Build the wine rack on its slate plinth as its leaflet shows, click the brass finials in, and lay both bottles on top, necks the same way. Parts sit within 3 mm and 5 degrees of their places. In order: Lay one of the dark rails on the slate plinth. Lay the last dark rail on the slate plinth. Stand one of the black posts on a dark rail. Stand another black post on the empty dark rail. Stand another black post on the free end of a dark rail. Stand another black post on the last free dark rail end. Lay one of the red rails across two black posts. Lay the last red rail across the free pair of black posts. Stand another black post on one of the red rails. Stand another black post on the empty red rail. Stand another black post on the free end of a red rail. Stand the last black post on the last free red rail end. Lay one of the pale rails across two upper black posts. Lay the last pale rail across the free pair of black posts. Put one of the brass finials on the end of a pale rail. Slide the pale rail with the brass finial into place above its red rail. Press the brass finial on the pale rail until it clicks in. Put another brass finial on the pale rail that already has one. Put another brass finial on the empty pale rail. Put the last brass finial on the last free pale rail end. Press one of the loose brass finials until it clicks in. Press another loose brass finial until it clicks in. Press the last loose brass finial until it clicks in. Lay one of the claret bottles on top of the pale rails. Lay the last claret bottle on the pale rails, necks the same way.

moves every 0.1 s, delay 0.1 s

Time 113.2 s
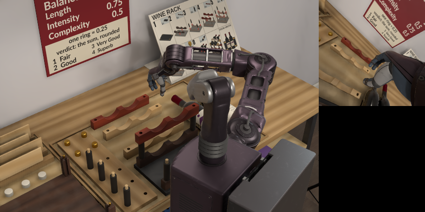C538 R496753599506600500442503581033t513517605i520562605m505562605r491534555l482532550e574713568

hold
hold
hold
R494505503
R488511508
R478520514500499501500
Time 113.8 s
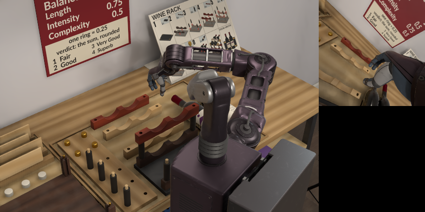C538 R495754600506600500442503581033t513517605i520562605m505562605r491534555l482532550e572713569

R471526519500498502500
R466531523500498502500
R464533525500498502500
R464533526500498502500
R464533526501498502500
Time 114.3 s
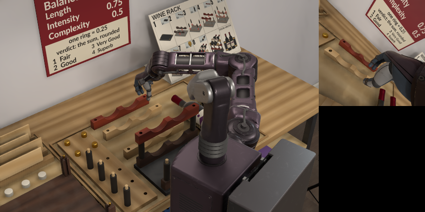C538 R481768610504600500439503579033t513517605i520562605m505562605r491534555l482532550e556716572

R465533525501498502500
R466532523501498502500
R470528521500499502500
R475522517501499502500
R482515512501499502500
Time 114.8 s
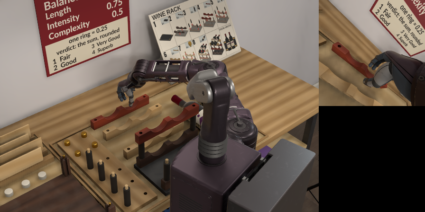C538 R465783622502600499437502578033t513517605i520562605m505562605r491534555l482532550e535724571

R488510507
R494504504
hold
hold
hold
